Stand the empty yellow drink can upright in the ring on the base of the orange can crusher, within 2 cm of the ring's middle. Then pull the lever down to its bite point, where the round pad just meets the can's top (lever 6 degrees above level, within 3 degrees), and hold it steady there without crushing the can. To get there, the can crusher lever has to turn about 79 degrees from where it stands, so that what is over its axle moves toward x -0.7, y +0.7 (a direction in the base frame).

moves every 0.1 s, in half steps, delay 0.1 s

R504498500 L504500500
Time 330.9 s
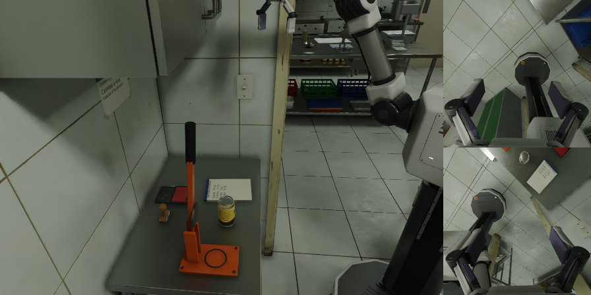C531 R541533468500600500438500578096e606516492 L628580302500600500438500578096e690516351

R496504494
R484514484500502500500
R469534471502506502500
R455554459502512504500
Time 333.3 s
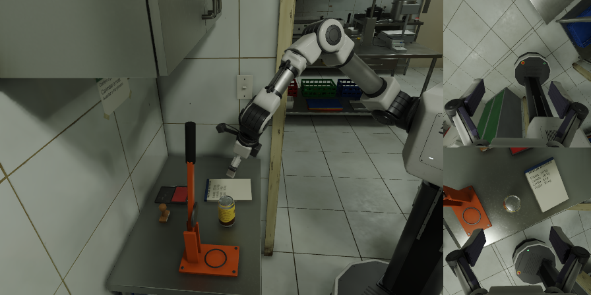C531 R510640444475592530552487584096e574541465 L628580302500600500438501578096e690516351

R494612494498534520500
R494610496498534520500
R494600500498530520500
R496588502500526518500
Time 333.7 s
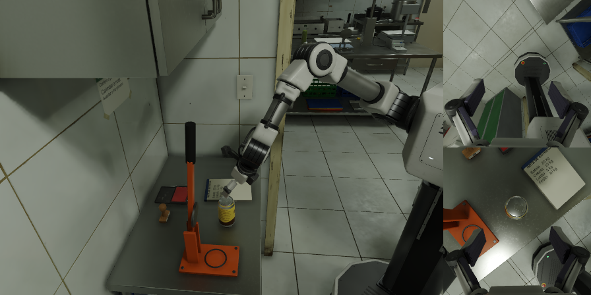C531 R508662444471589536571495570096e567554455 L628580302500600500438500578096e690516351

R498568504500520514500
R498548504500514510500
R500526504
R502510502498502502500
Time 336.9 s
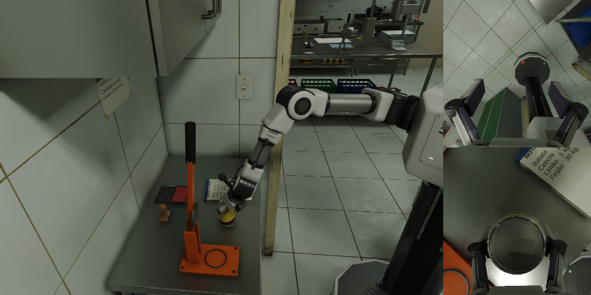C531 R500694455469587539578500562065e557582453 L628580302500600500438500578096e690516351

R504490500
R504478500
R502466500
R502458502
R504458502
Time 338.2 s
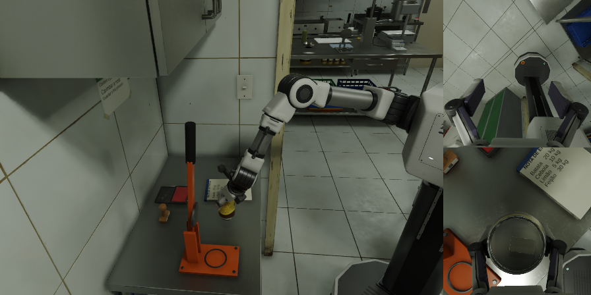C531 R500684455469587539578500562065e559574456 L628580302500600500438500578096e690516351

R493500464502490500500
R489498438502484500500
R485498416502478500500
R482494398502472500500
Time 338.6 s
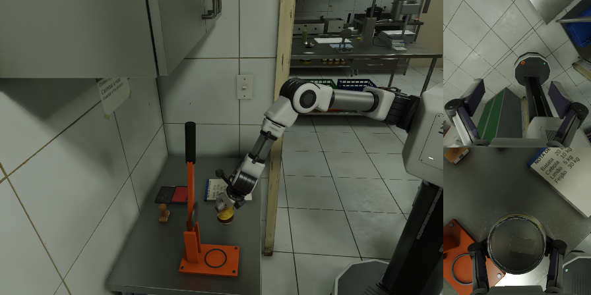C531 R497685444466586537572498569065e560576447 L628580302501600500438501578096e690516351

R480496394500468500500
R478500392498468500500
R478504394496472502500
R478508404496476502500
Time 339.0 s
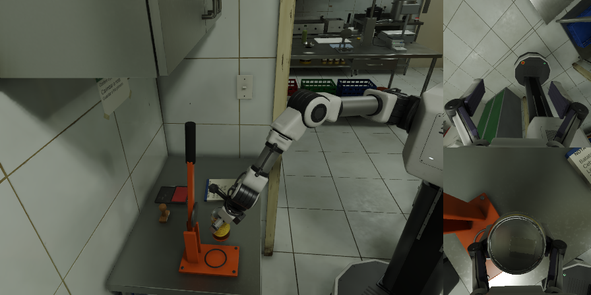C531 R493685423459586530557498582065e564582435 L628580302500600500438500578096e690516351

R481510418496482500500
R485514442498488500500
R491516464498492502500
R498520484498496502500
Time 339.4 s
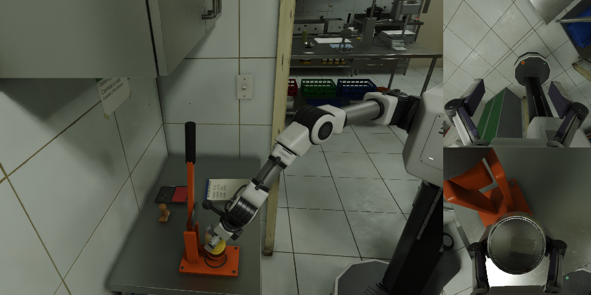C531 R489688411457587525549499587065e566591429 L628580302500600500438500578096e690516351

R500522496
hold
R502504504
hold
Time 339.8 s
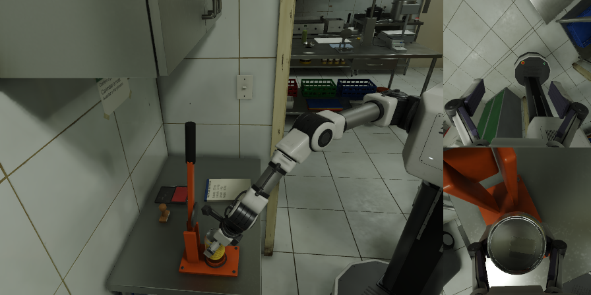C531 R489691410456587524549500587065e566594429 L628580302500600500438500578096e690516351

R504498502
hold
hold
R504498502500500500531
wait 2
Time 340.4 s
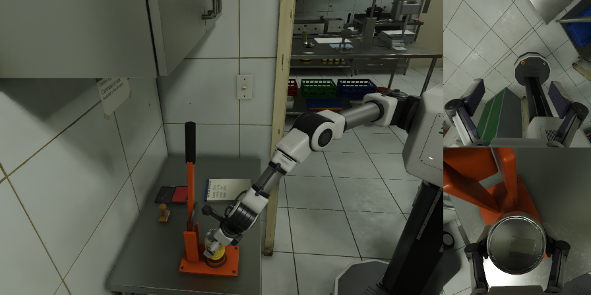C531 R489691410456587524549500587090e566594429 L628580302500600500438500578096e690516351

hold
R504494500
R510482496498500500500
R520464492496502498500
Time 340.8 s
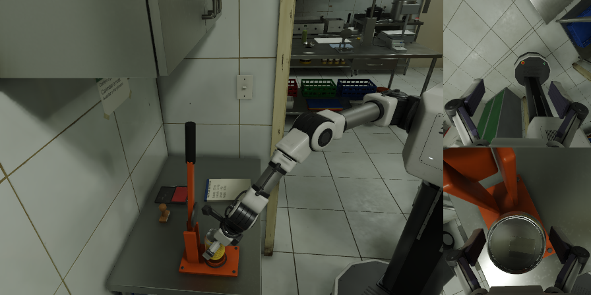C531 R489690410457587524549500587096e566593428 L628580302500600500438500578096e690516351

R534442483490504492500
R542430479484506486500
R544426479476508482500
R540430485472512478500
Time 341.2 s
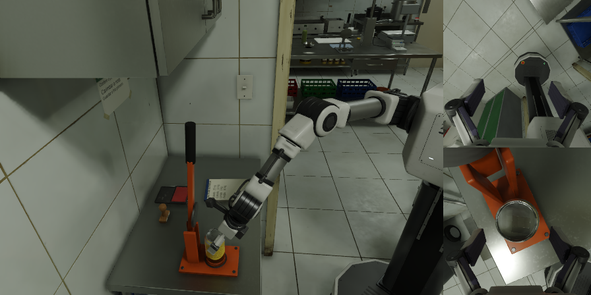C531 R496679406463591517552505585096e568578430 L628580302500600500438500578096e690516351

R534436493468512477500
R528442500468512475500
R524444506468512475500
R520444512468512475500
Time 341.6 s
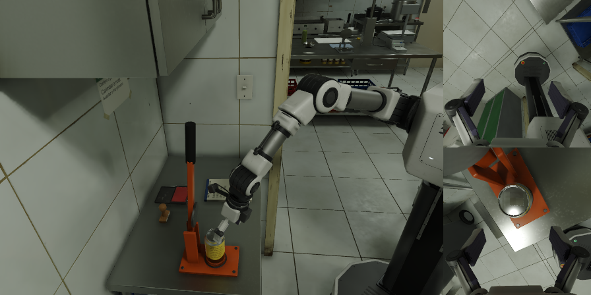C531 R501667405478598499560514579096e567566438 L628580302500600500438500578096e690516351

R518442518468512475500
R514440524468512477500
R509436530468512477500
R505434534468512477500
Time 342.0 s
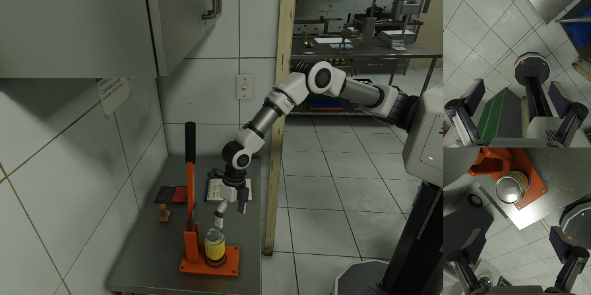C531 R504656409493598479569520570096e566558452 L628580302500600500438500578096e690516351

R499428538466512477500
R497426542466512479500
R491420544466512481500
R487418546466514481500
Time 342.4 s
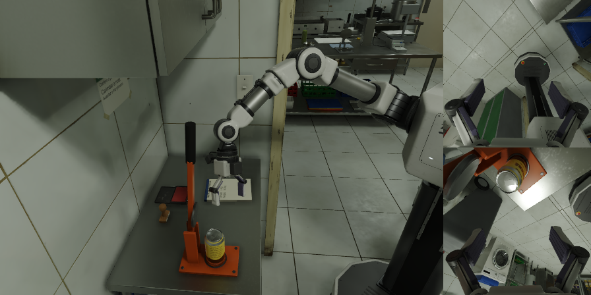C531 R503642417503590458577525559096e564555469 L628580302500600500438500578096e690516351

R483418542466514481500
R479418538466514483500
R477422530466514485500
R474422526466514485500
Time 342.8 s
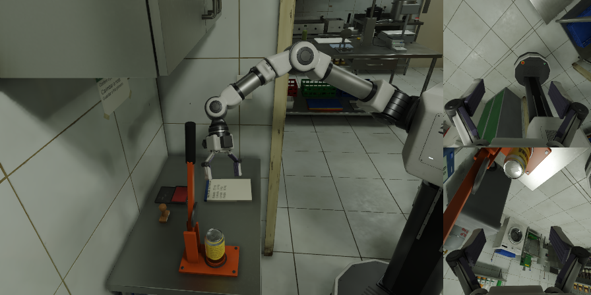C531 R498626424508577437585527545096e564556482 L628580302500600500438500578096e690516351

R476426518466516485500
R474428512466516487500
R474434502466516487500
R474438498464516487500
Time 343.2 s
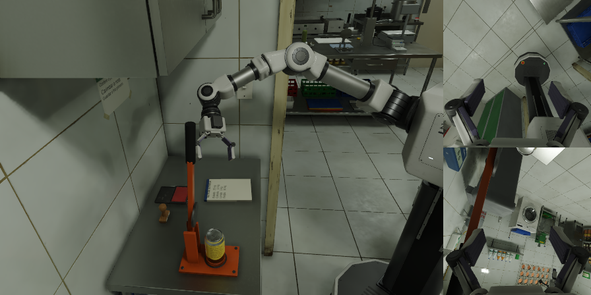C531 R492613427508560421592527530096e563558488 L628580302500600500438500578096e690516351

R476442490464516487500
R476446484464516487500
R476450478464516487500
R478452472464516487500
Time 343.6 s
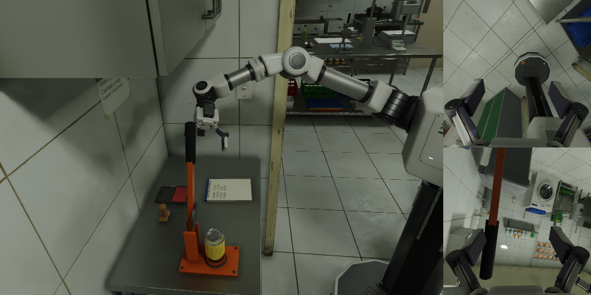C531 R487602425503539408596524513096e561562488 L628580302500600500438500578096e690516351

R477456466464516487500
R479458462464516487500
R479462458466516487500
R483468454470516489500
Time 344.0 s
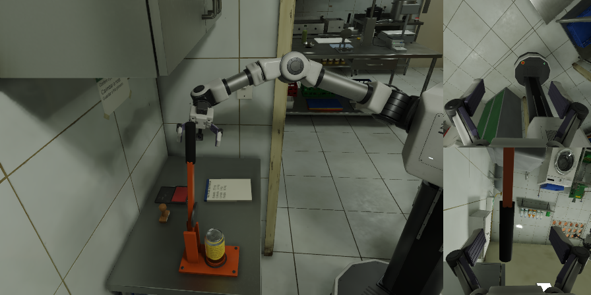C531 R482594419496517401599516499096e560565485 L628580302500600500438500578096e690516351

R485474454474514490500
R491480458478510492474
R493486462484506494500
R495490468490504496500
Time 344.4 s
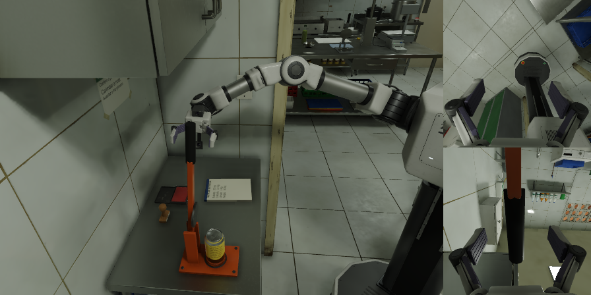C531 R479590411490502401599510490073e559566480 L628580302500600500438500578096e690516351

R500496480
hold
hold
hold
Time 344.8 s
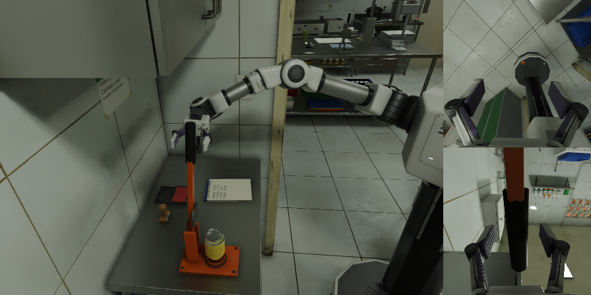C531 R478590408489500401599509489070e559567477 L628580302500600500438500578096e690516351

R506496500
R506496498500500500460
R504498498500500500460
R504498500500500500460
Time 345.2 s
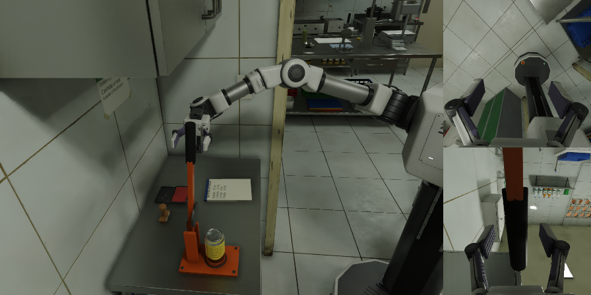C531 R478590408489500401599508489066e559567477 L628580302500600500438500578096e690516351

R504498500500500500460
R506496502500500500467
R504496500
R514498500500502504500
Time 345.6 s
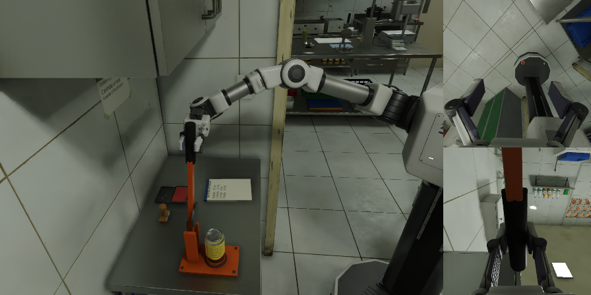C531 R478590408489500401599509489026e559567477 L628580302500600500438500578096e690516351

R532500497500502510500
R564506495502500520500
R602514490505500532500
R634524488505498542500
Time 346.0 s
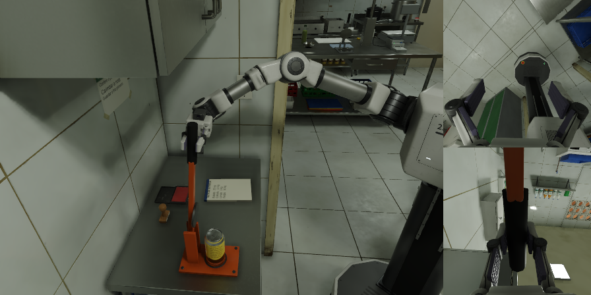C531 R483591407487500401598518487027e563558484 L626580302501600500438501578096e690516351

R646536485507496544500
R644546486507494544500
R638554486507494542500
R630562488509494542500 L502500500
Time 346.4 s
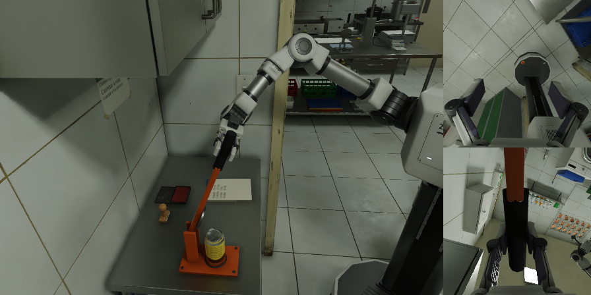C531 R506598405486499401589544487027e568551494 L628580302501600500438500578096e691516351

R626572488509494542500
R622580488509494544500 L506498500
R618588488509494544500
R610596490509494544500
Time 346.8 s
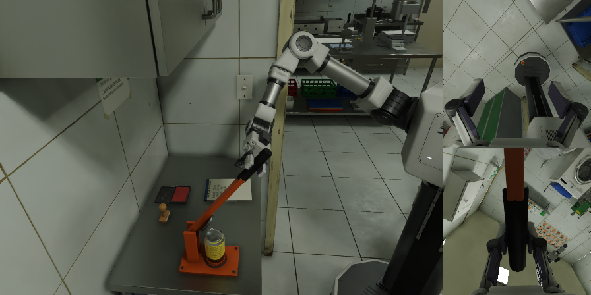C531 R526610402487499401574567489027e568553498 L628580302501600500438501578096e690516351

R604604490509496544500
R596610490509496544500
R586614491509496542500
R578620493509496542500 L504498500
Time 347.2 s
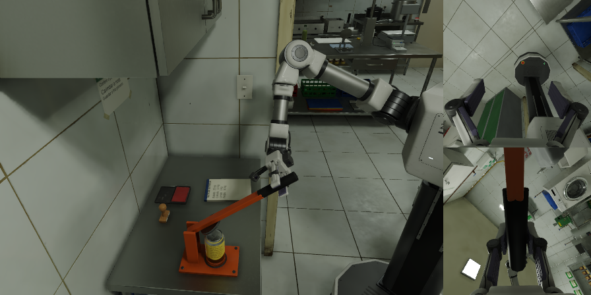C531 R541628401487498401553585492027e563560490 L628580302500600500438500578096e690516351

R570624493511498542500
R560624495511498542500
R548618495511498538500 L502500500
R538606497509498532500
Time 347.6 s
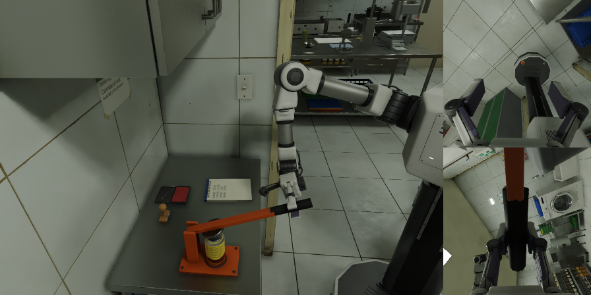C531 R551648399488498401529596495027e557573473 L628580302500600500438500578096e690516351

R528588498508498526500
R520574500506498522500
R516564500506500518500
R514558500506500516500
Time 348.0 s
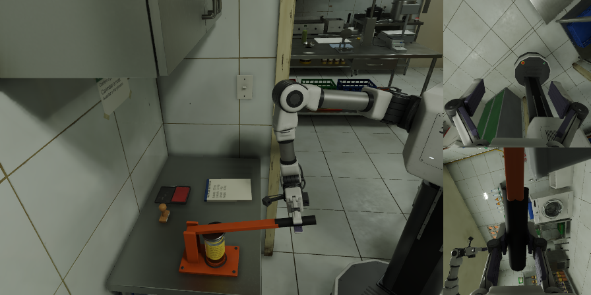C531 R554660399488498401515599496026e555584464 L628580302500600500438500578096e689516351

R512554500506500514500
R510546500506500512500
hold
hold
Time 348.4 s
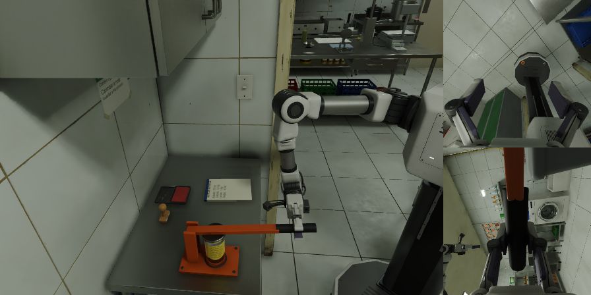C531 R555665399488498401509600497026e555588461 L628580302500600500438500578096e689516351

hold
hold
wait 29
R506506500502500500500
R504500500500500500536
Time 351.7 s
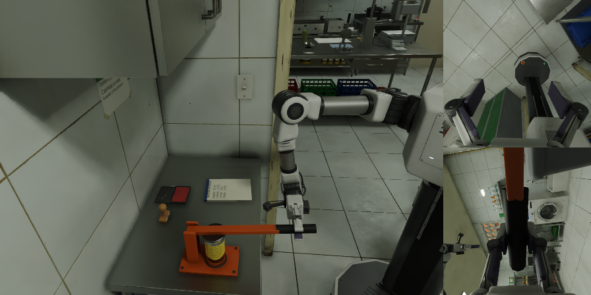C531 R555666399488498401509600497026e555589460 L628580302500600500438500578096e689517351

R504498500
hold
R506496502
R506496504500500500533
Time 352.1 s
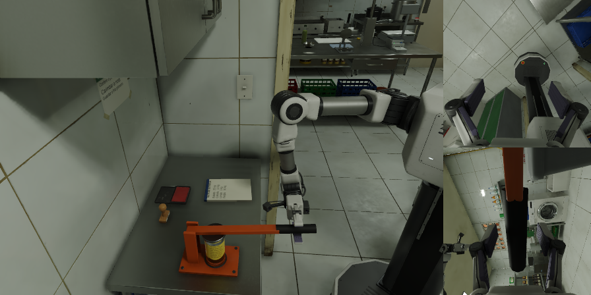C531 R555666399488498401509600497062e555589460 L628580302501600500438500578096e690516351

R506498518
R507500536
R507502560
R509500574
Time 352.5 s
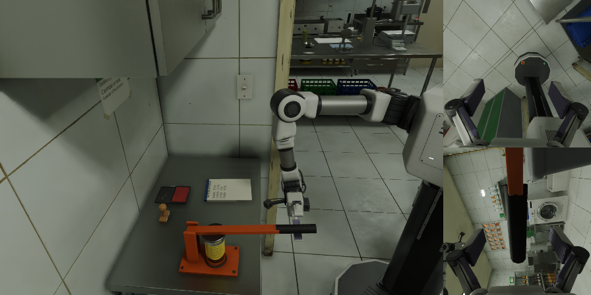C531 R556666405488498401509600497096e554589468 L628580302500600500438500578096e690516351

R511500578
R511498572
R509498556
R507500538
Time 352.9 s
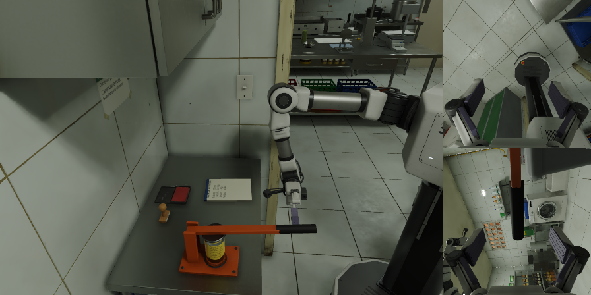C531 R557666419488498401509600497096e554590489 L628580302500600500438500578096e690516351

R506500518
hold
hold
hold
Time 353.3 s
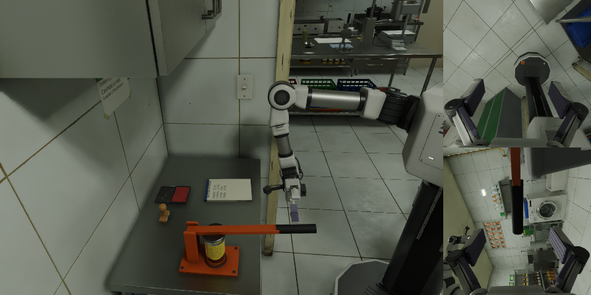C531 R558666421488498401509600497096e555591492 L628580302500600500438500578096e690516351

hold
hold
hold
hold
hold
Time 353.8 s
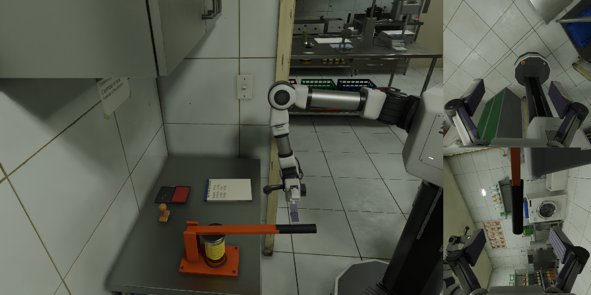C531 R558666421488498401509600497096e555591492 L628580302500600500438500578096e690516351

hold
hold
hold
hold
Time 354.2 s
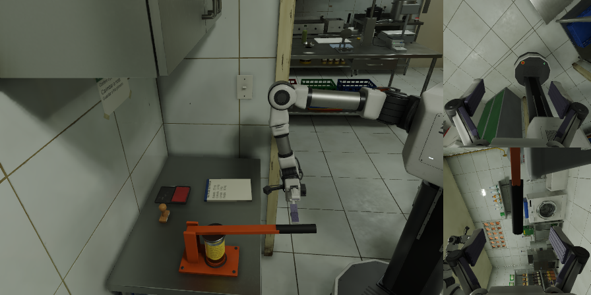C531 R558666421488498401509600497096e555591492 L628580302500600500438500578096e690516351

hold
hold
hold
hold
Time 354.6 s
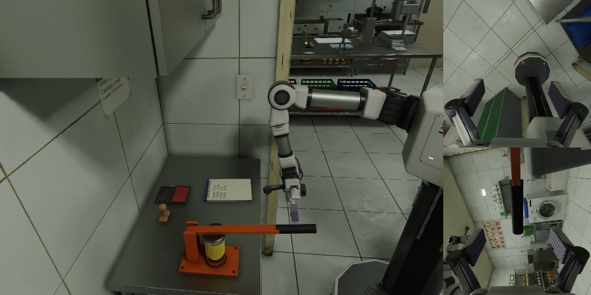C531 R558666421488498401509600497096e555591492 L628580302500600500438500578096e690516351

done
